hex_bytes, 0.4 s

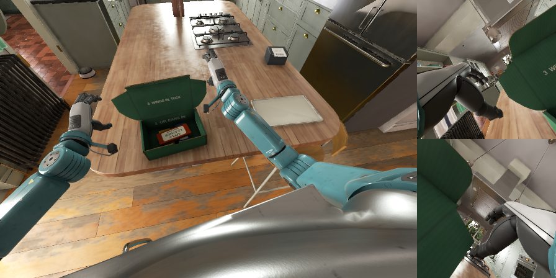R -3 326 564, -30 44 84, -15 -90 42, 76, tips 15 1 125, 21 92 126, 4 92 125. L -361 368 369, -7 63 77, 27 76 -60, 76, tips 15 -1 124, 21 -92 125, 5 -92 125. Base. Head -18 55. Camera 1474, 0 82 57, 100 0 0

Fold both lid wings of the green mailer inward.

8008008007FF7F17F836480080080080080080080080080085C4D3950A80667900350800800800800800800800800800800800800800800
